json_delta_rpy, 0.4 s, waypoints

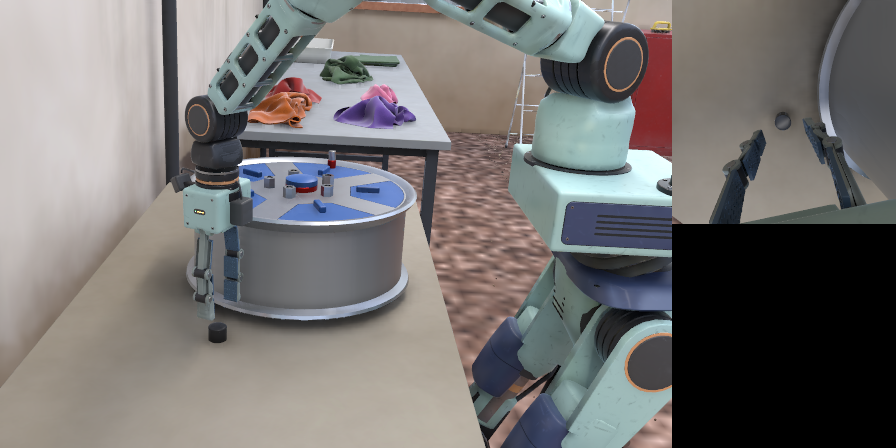R 546 5 74, -1 -1 -100, -39 -92 2, 62. Base. Camera 377 1059 567, 0 -94 -33, -100 -1 5

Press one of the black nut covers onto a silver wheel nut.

{"arm": {"position": {"x": -0.5, "y": 0.0, "z": -9.6}, "rotation": {"roll": 0.1, "pitch": -0.4, "yaw": -0.1}}}
